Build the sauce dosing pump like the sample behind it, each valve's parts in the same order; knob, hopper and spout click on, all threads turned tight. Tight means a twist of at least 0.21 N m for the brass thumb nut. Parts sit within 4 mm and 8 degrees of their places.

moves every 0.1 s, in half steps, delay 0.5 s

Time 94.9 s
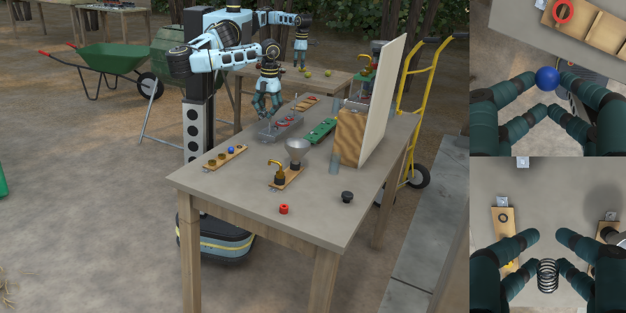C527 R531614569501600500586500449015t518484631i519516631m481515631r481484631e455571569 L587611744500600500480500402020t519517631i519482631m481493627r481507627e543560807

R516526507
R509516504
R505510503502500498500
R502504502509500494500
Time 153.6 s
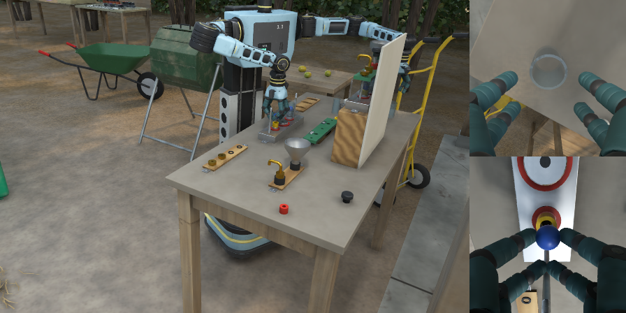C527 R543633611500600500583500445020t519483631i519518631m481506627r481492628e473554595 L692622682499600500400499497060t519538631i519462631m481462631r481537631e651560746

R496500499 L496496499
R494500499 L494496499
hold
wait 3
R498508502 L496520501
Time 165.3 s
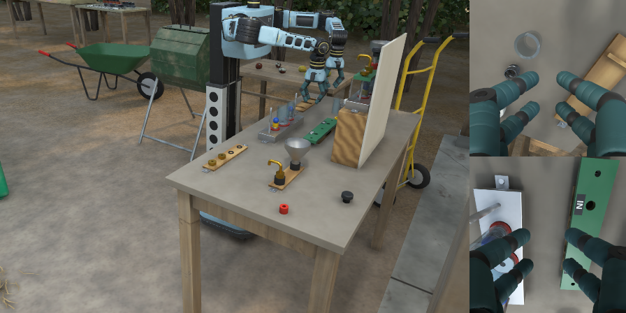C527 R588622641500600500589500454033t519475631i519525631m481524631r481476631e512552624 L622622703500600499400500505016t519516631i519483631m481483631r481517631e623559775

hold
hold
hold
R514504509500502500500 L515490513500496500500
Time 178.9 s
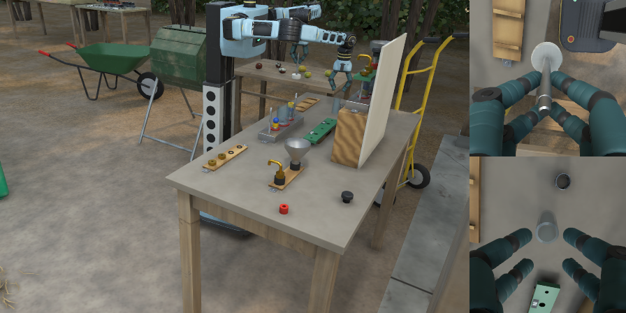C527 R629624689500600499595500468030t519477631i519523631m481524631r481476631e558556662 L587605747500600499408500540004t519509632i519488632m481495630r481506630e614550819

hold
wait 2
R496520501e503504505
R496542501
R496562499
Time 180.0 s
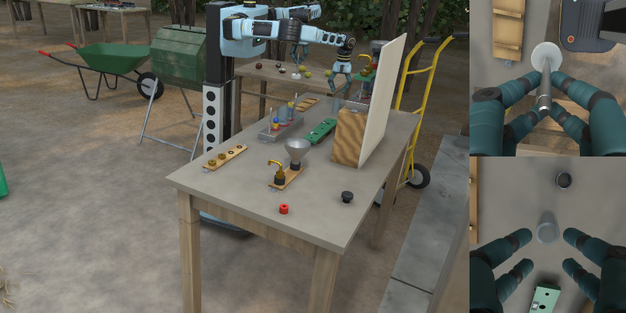C527 R628627688500600499595500468030t519477631i519523631m481524631r481476631e558557662 L587605747500600499408500540004t519509632i519488632m481495630r481506630e614550819

R498506500t500505500i500495500m500496500r500504500
Rt500505500i500495500m500496500r500504500 Lt500491496i500517492
Rt500499500i500501500m500501500r500501500
Rt500502499i500495498m500496499r500504499
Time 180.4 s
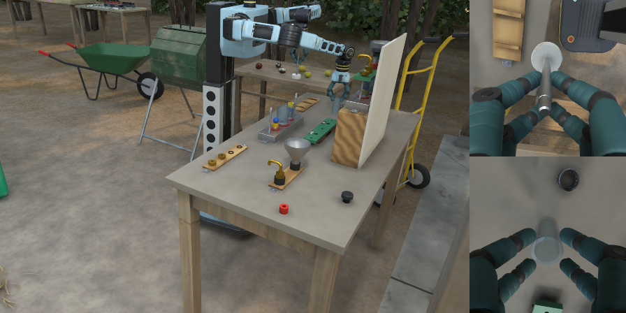C527 R628637688500600500595500468021t519482631i519519631m481521631r481479631e558563663 L587605747500600499408500540004t519509632i519488632m481495630r481506630e614550819

Rt500506498i500490496m500491497r500509497
R498496498t500507497i500488495m500489496r500510496 L496496499
R496482499i500490496 L487486499500504500500
R492464502i500492497 L479472498500508500500
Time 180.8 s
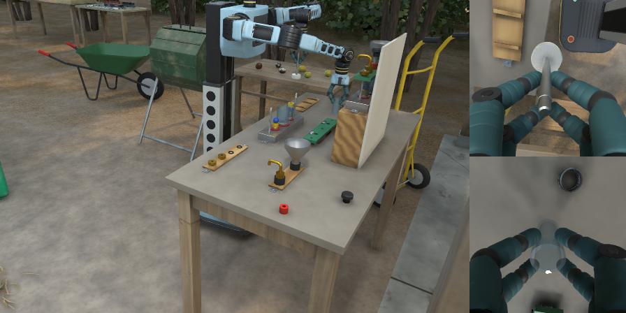C527 R628640688500600499595500468012t519487631i519515631m481517631r481483631e559564663 L587605747500600499408500540004t519509632i519488632m481495630r481506630e614550819

R469446508500504500500i500492497 L471462498502512500500
R440434516500508500500e473452457 L469460498502514500500
R409422525500516500500t500505498i500491496m500490496e455440440 L471466498502512500500
R390410529500522502500t500506498i500490496m500489496r500511496e447432440 L479474498500508500500
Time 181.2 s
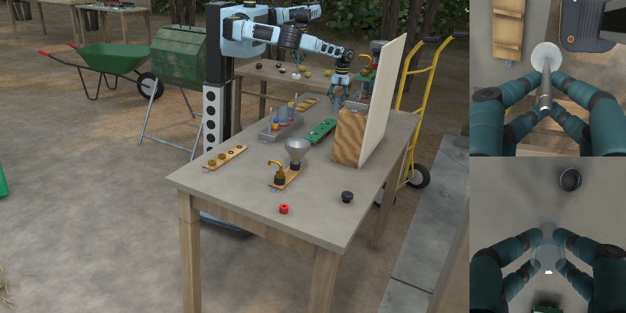C527 R628640688500600499595500468008t519488631i519512630m481516630r481484630e559564663 L587605747500600499408500540004t519509632i519488632m481495630r481506630e614550819

R378400533500526502500e439432443 L485482499500506500500
R376398534500528502500e439436451
R380402533500528502500e441444461 L496494501
R388408531501526504500e447452470
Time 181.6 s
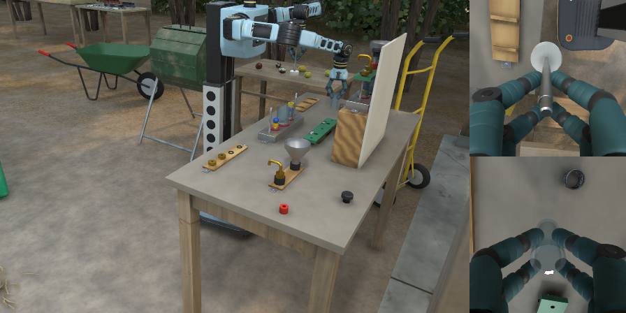C527 R624632689500600499594500467007t519489630i519512630m481516630r481485630e556559658 L583600747500600500411500545004t519509632i519488631m481495630r481506630e614547816

R403422526501520504500e455460479
R421436522501516504500
R440454516
R458466513500506502500
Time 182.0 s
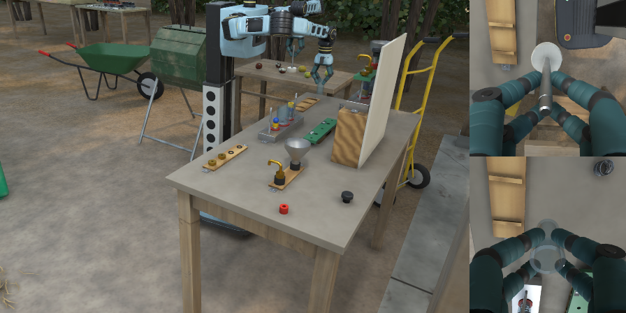C527 R605615695501600499589499453005t519490630i519511630m481515630r481484630e545547648 L580596747500600500413500549004t519509632i519488631m481495630r481506630e614546815

R473478508500504502500
R483486506
hold
hold
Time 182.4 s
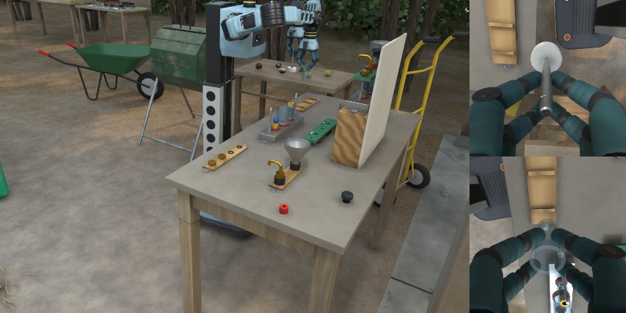C527 R587601700501600500582499442005t519490630i519511630m481515630r481484630e536539643 L580596747500600500413500549004t519509632i519488631m481495630r481506630e614546815

hold
hold
hold
R498500502 L496498499
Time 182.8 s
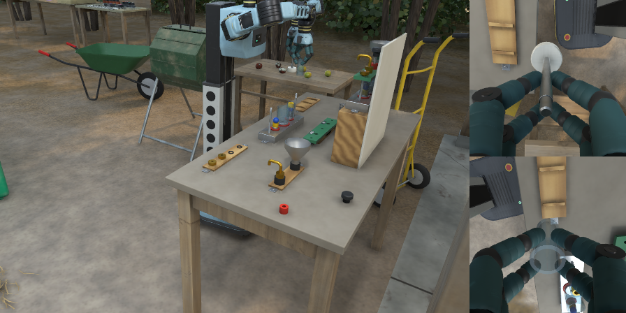C527 R582596701500600500580500440005t519490630i519511630m481515630r481484630e534537642 L580596747500600500413500549004t519509632i519488631m481495630r481506630e614546815

hold
hold
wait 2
B501496500
B502488500
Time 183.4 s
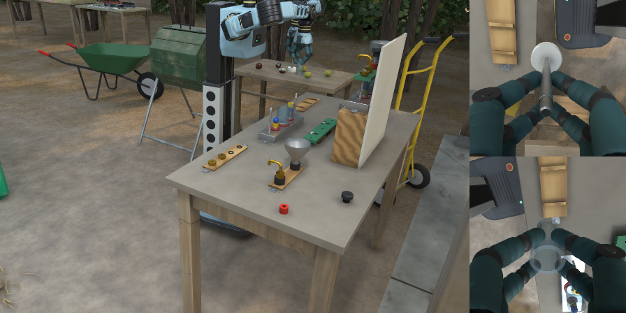C527 R581596702500600500580500440005t519490630i519511630m481515630r481484630e534537642 L580596747500600500413500549004t519509632i519488631m481495630r481506630e614546815

B504479500
B505470500
B506463500
B508456500
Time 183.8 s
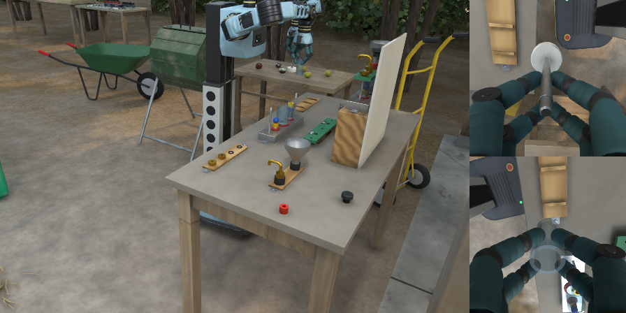C527 R581596702500600500580500440005t519490630i519511630m481515630r481484630e534537642 L580596746500600500413500549004t519509632i519488631m481495630r481506630e614546814

B509449500
B510443501
B510439501
B511436500
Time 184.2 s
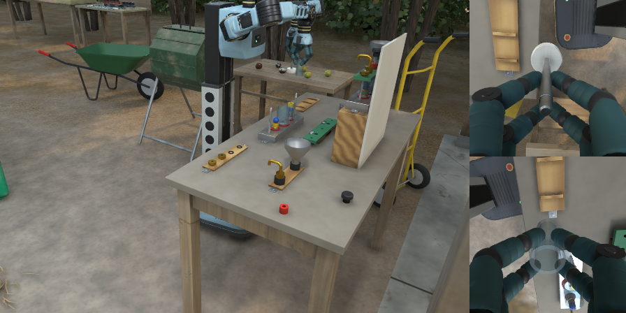C527 R580596695499600500580500440005t519490630i519511630m481515630r481484630e532537634 L578596739500600500413500549004t519509632i519488631m481495630r481506630e612546806

B512433500
B512431500
B512430500
B512431500
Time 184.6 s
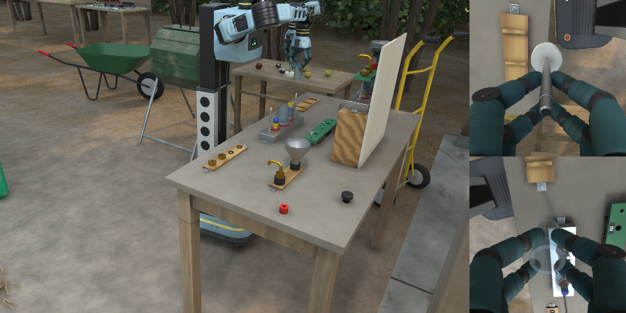C527 R574596674499600500580500440005t519490630i519511630m481515630r481484630e527537614 L573596719500600500413500549004t519509632i519488631m481495630r481506630e606546786

B512433501
B511437501
B510441500
B509445500
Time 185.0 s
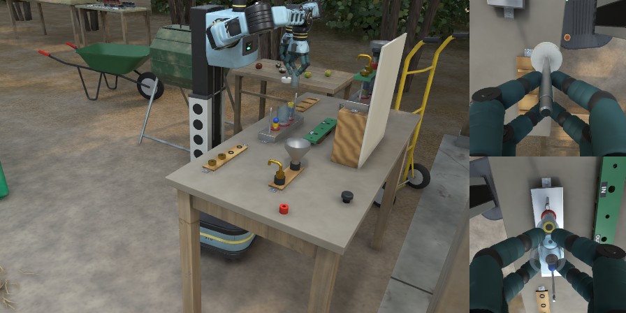C527 R567596646500600500580500440005t519490630i519511630m481515630r481484630e519537586 L565596691500600500413500549004t519509632i519488631m481495630r481506630e599546759

B509451500
B508457500
B506465500
B504473501
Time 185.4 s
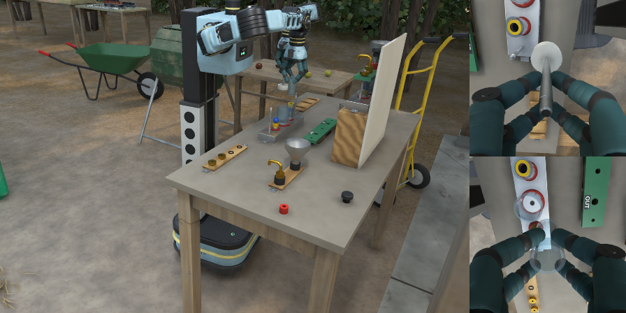C527 R560596618500600500580500440005t519490630i519511630m481515630r481484630e512537558 L558596662500600500413500549004t519509632i519488631m481495630r481506630e592546731

B503482500
R500498508 B502490500
hold
hold
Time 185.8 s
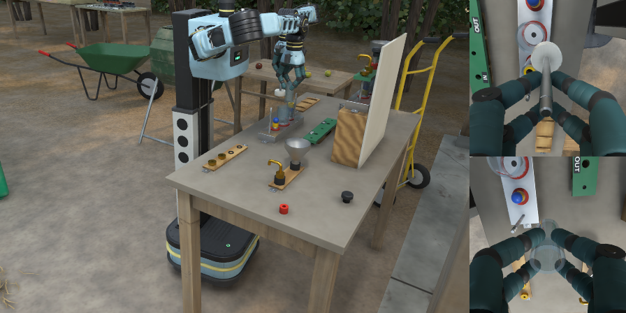C527 R554596596500600500580500440005t519490630i519511630m481515630r481484630e507537537 L552596641500600500413500549004t519509632i519488631m481495630r481506630e587546710

hold
hold
hold
L515510501500492500500
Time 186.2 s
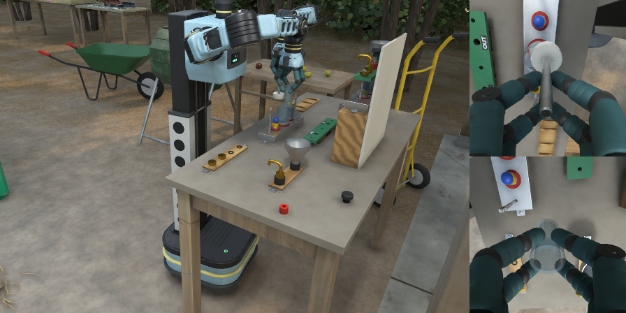C527 R552596588500600500580500440005t519490630i519511630m481515630r481484630e505536529 L550596633500600500413500549004t519509632i519488631m481495630r481506630e584546702

L529524504500484500500
L536532507500482500500
L528530506500486500500
L517522503
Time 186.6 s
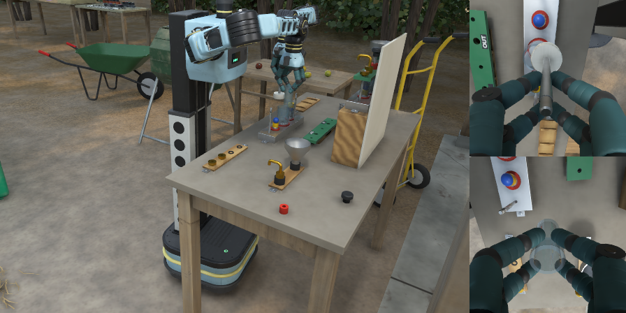C527 R552596589500600500580500440005t519490630i519511630m481515630r481484630e505537529 L551596634500600500413500549004t519509632i519488631m481495630r481506630e584546701

L504514501498496498500
L498506500
hold
L498498500
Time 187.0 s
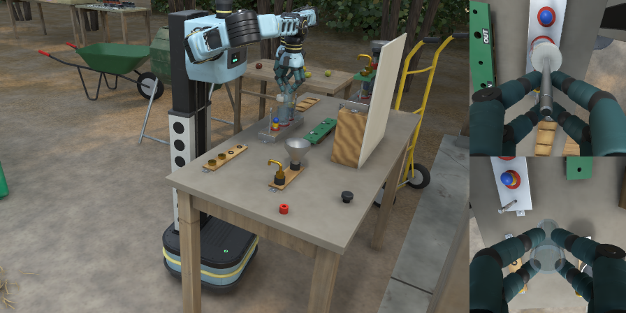C527 R552596589500600500580500440005t519490630i519511630m481515630r481484630e505537529 L555599634500600500410500543004t519509632i519488631m481495630r481506630e584548704

hold
hold
L498508502
L497518505
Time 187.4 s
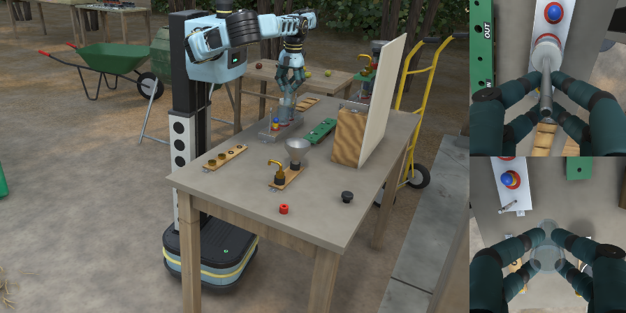C527 R552596589500600500580500440005t519490630i519511630m481515630r481484630e505537529 L557603634500600500408500539004t519509632i519488631m481495630r481506630e584550705

L497522507
L497520505
L498520502
L498524500
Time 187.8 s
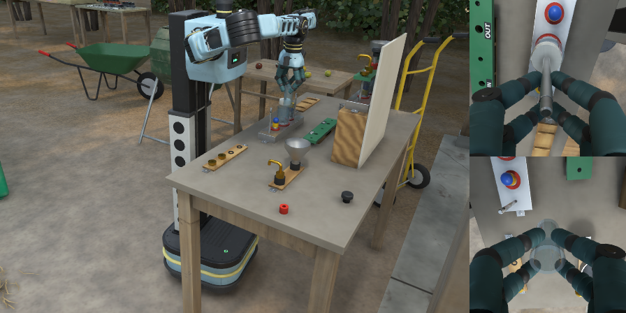C527 R552596589500600500580500440005t519490630i519511630m481515630r481484630e505537529 L557603634500600500408500539004t519509632i519488631m481495630r481506630e584550705

L498530500
L496536501
L496546501
L498552500
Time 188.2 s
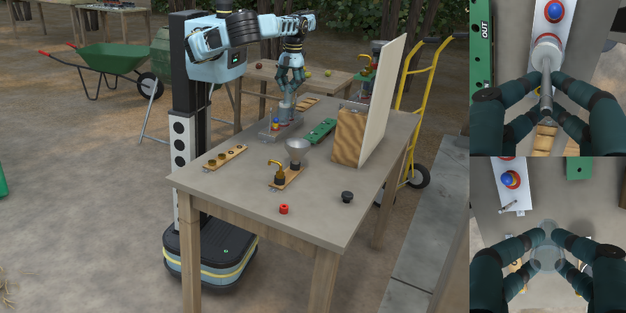C527 R552596589500600500580500440005t519490630i519511630m481515630r481484630e505537529 L557606635500600500408500539004t519509632i519488631m481495630r481506630e584551706

L498550500
L498542500
L498528500
L498516500
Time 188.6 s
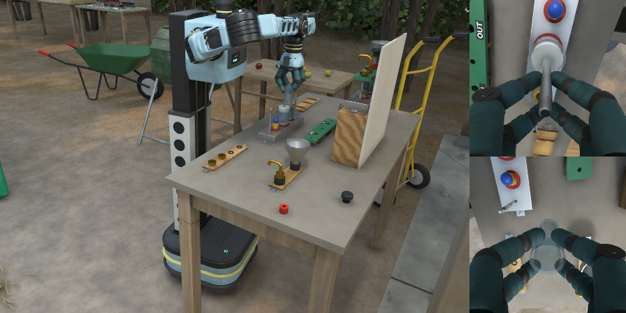C527 R552596589500600500580500440005t519490630i519511630m481515630r481484630e505537529 L557612635500600500408500539004t519509632i519488631m481495630r481506630e585554706

hold
hold
hold
Lt500493497i500513494m500508496r500492496
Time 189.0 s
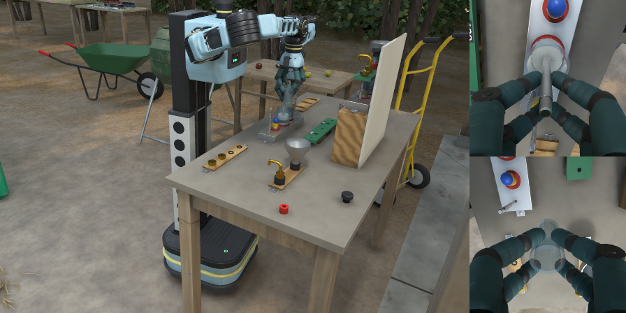C527 R552596589500600500580500440005t519490630i519511630m481515630r481484630e505537529 L557621635500600500408500539004t519509632i519488631m481495630r481506630e585558705

Lt500498499i500504498m500503499r500497499
Lt500501500i500499500m500499500r500501500
Lt500503500i500497500m500497500r500503500
Lt500505500i500495500m500495500r500505500
Lt500507499i500493499m500492500r500507500
Lt500505499i500497499r500507500
Lt500502499i500501499m500495500
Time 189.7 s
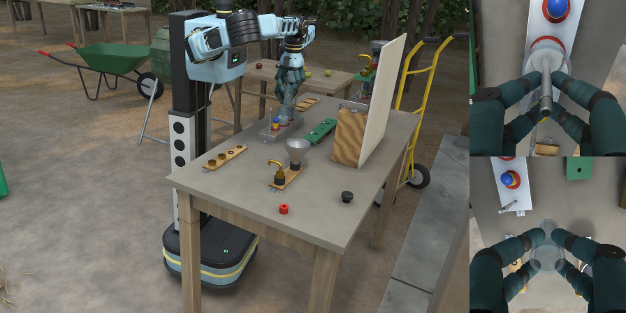C527 R552596589500600500580500440005t519490630i519511630m481515630r481484630e505537529 L557623635500600500408500539006t519510632i519487632m481494631r481507631e585559705

Lm500497500
Li500502500
L498496500
L498482500e500482500
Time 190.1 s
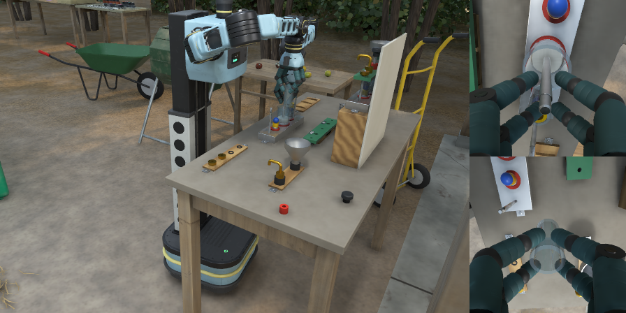C527 R552596589500600500580500440005t519490630i519511630m481515630r481484630e505537529 L557623635500600499408500539017t519516631i519482631m481488631r481512631e585559705

L498460500e498474498
L498430500
L503414505502498500500t500507500i500493500m500493500r500507500
L531430530502488500500t500508500i500492500m500491500r500509500
L564468562502474502500
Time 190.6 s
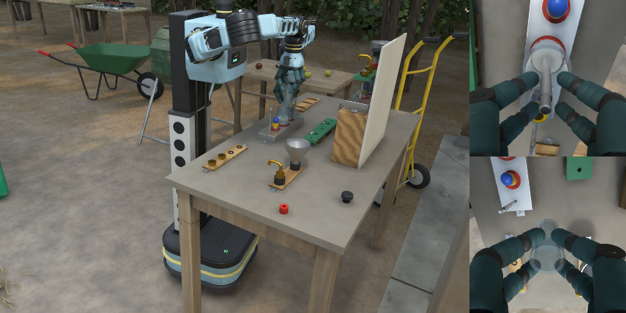C527 R552596589500600500580500440005t519490630i519511630m481515630r481484630e505537529 L557623635500600499408500539017t519516631i519484631m481484631r481516631e585559705

L596504588500456500500m500496500
R499500506 L611526604500444500500
R493510518500494500500 L618536608500434500500e437520609
R488522533500488500500 L619538610502426500500
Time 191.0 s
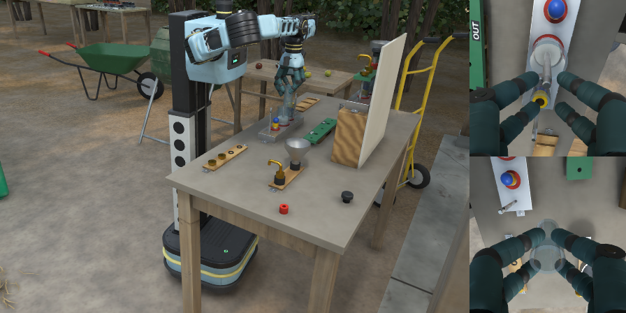C527 R552596589500600500580500440005t519490630i519511630m481515630r481484630e505537529 L557613635500600499408501539019t519518631i519483631m481483631r481517631e585554706

R483536555500476500500 L618538608502420498500
R478548574500466500500 L619538610504416497500
R475556587500458500500 L619538610504414497500
R473558589500454500500 L619538612502414498500
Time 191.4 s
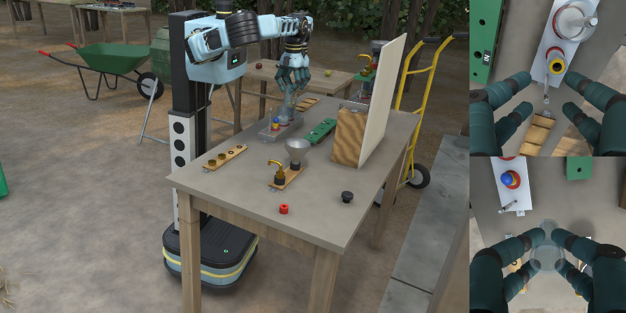C527 R552596589500600500580500440005t519490630i519511630m481515630r481484630e505537529 L572610647500600499402500518032t519524631i519476631m481476631r481524631e578555724

R476552581502460500500 L619538610502416498500
R479544566502470500500e544512544 L616538609502422498500
R485534544502482498500 L613536603504430497500
R489526525502490500500 L606534597504440497500
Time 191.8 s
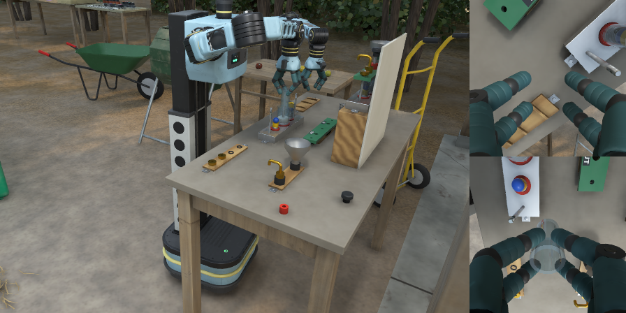C527 R550602597499600500587500450005t519490630i519511630m481515630r481484630e511538533 L593617666499600499404499472032t519524631i519476631m481476631r481525631e567559739

R494518509 L591528583502452498500
R496510503 L573524569502466498500
L551520549502478498500
L533520530504488497500
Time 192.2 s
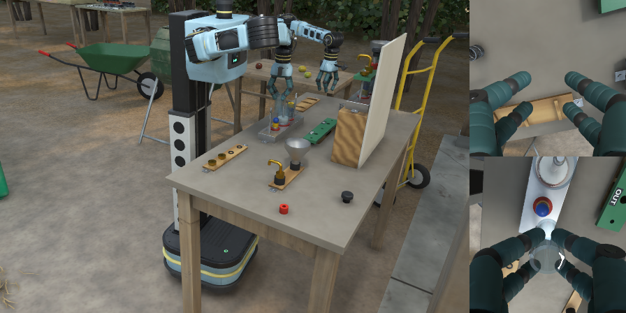C527 R546612612499600499596500473005t519490630i519511630m481515630r481484630e521541542 L614623685499600499430499429032t519524631i519476631m481476631r481525631e563561742

R498500498 L515516515
L505512505502498498500
hold
hold
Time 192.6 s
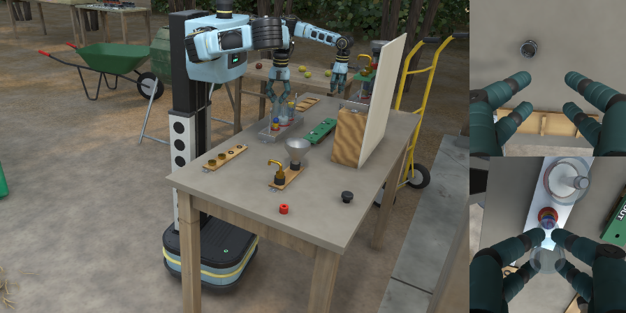C527 R546616615500600500597500477005t519490630i519511630m481515630r481484630e523542544 L631629701499600499455499410032t519524631i519476631m481476631r481525631e566562740

hold
hold
hold
hold
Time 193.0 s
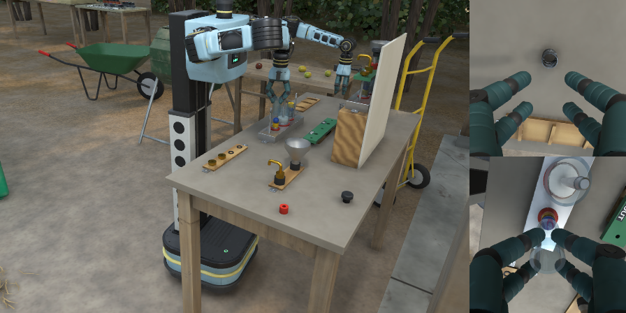C527 R546616615500600500597500477005t519490630i519511630m481515630r481484630e523542544 L636632705499600500460500408032t519524631i519476631m481476631r481525631e568563738

hold
L496496499
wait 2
L498498498
hold
L498502498
R498508500496500501500 L498520498
R500518502495500503500 L499540496e508502490
R500520502 L499560496
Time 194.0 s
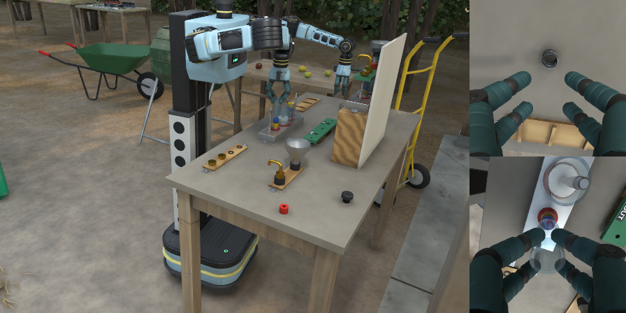C527 R546616615500600500597500477005t519490630i519511630m481515630r481484630e523542544 L636632705500600500460500408032t519524631i519476631m481476631r481525631e568563738

R500518502498500502500 L502566498
R498516500 L500562498
R498518498 L498546498
R496522499 L496528499
R496528499 L496514499t500496500i500505500m500505500r500496500
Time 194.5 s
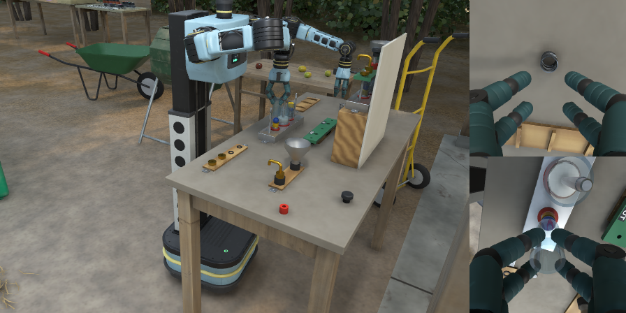C527 R546618615498600498597501477005t519490630i519511630m481515630r481484630e524543546 L636637705500600500460500408032t519524631i519476631m481476631r481525631e568563737

R498534498
R498538498 L498500498t500496500
R498536498 Lt500496500i500504500m500505500r500496500
R498530498 Lt500496500i500504500r500496500
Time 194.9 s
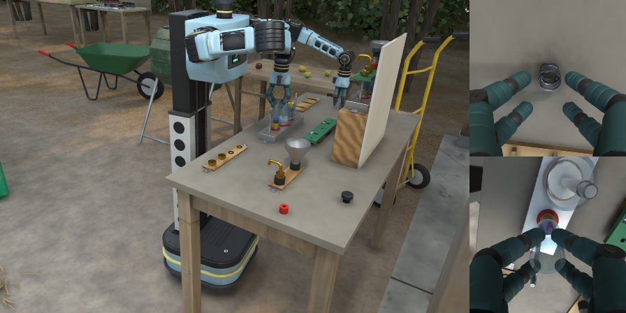C527 R546621616498600497597502477005t519490630i519511630m481515630r481484630e526545547 L636647704499600500460500408032t519524631i519476631m481476631r481525631e571566734

R498520498 Lt500496500
R498512500 Lt500499500i500502500r500499500
Lt500497499i500507498m500506498r500495499
Lt500495498i500510496m500508497r500493497
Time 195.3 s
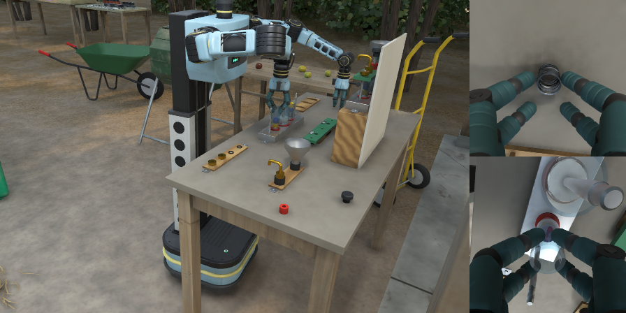C527 R546627616497600497597502477005t519490630i519511630m481515630r481484630e527547547 L636649704500600500460500408024t519520631i519480631m481480631r481521631e571566734

Lm500508497
Rt499502499i500494498m500493498r500507498 Lt500493498i500511497m500507498r500494498
Li500510497
Ri500495498 L498496498r500497500
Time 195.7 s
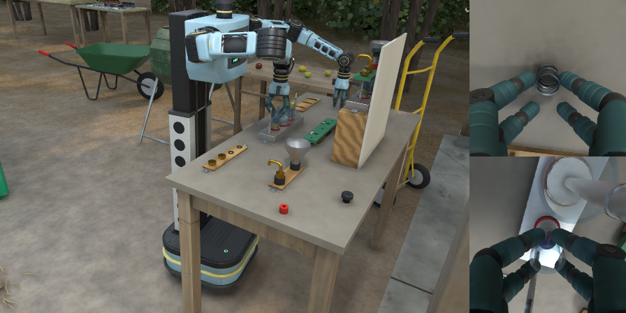C527 R546631616498600497597502477005t519490630i519511630m481515630r481484630e527550548 L636649704500600500460500408021t519518631i519481631m481484631r481518631e571566734

Rt499499500i500498499m500496499r500504499 L498482498t500493498i500511497r500498500
Rt499493501i500505500m500502500r500498500 L493466493i500512496
R496498499t500490501i500510501m500506500r500495500 L472456475500508500500
R496496499t500490501i500511501m500506500r500494500 L447454452500516500500
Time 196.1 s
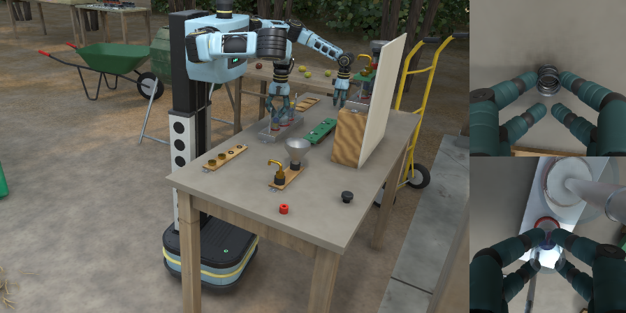C527 R546631616498600497597502477005t519490630i519511630m481516630r481484630e528550548 L636649704500600500460500408018t519518631i519483631m481492628r481511628e571566734

R496482499500500498500i500509501m500505501 L421450426500526500500m500502499r500498499
R496462499499500496500t500501500i500501500m500499500r500501500 L406444409500534500500t500492497i500513495
R497434495499504496500t500505499i500493499m500494499r500506499e486462493 L396440401500544500500
R497414486499508496500t500504500i500496500m500496500r500504500e476450482 L391438398500550502500
